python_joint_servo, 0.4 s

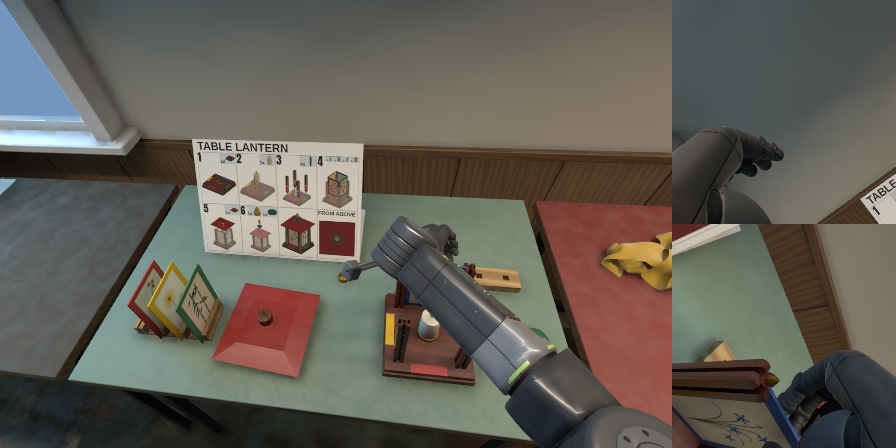R joints 47 73 -56 99 36 -72 31, 458 -534 176, -16 -48 -87, 98 -18 -8, 11, tips 16 33 124, 22 60 125, 5 59 124, -12 63 122, -28 65 109. L joints 90 23 -42 98 47 -88 35, 549 63 585, 47 -17 -87, -81 30 -50, 96, tips 15 12 123, 21 -106 124, 4 -106 125, -13 -107 122, -28 -104 102. Torso joints 381. Base. Camera 101 -330 750, 66 -4 -75, -13 -99 -6
right.servo_j([0.819, 1.281, -0.974, 1.731, 0.625, -1.255, 0.546])
right.gripper.move(0.011)
right.move_thumb(0.016, 0.033, 0.124)
right.move_index(0.022, 0.060, 0.125)
right.move_middle(0.005, 0.059, 0.124)
right.move_ring(-0.012, 0.063, 0.122)
right.move_little(-0.028, 0.065, 0.109)
left.servo_j([1.577, 0.401, -0.737, 1.707, 0.819, -1.534, 0.617])
left.gripper.move(0.096)
left.move_thumb(0.015, 0.012, 0.123)
left.move_index(0.021, -0.106, 0.124)
left.move_middle(0.004, -0.106, 0.125)
left.move_ring(-0.013, -0.107, 0.122)
left.move_little(-0.028, -0.104, 0.102)
torso.move(0.381)
base.move(0.000, 0.000, 0.000)

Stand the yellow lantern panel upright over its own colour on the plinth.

right.servo_j([0.899, 1.284, -0.923, 1.812, 0.686, -1.376, 0.482])
right.gripper.move(0.015)
right.move_thumb(0.015, 0.032, 0.124)
right.move_index(0.021, 0.062, 0.126)
right.move_middle(0.004, 0.061, 0.125)
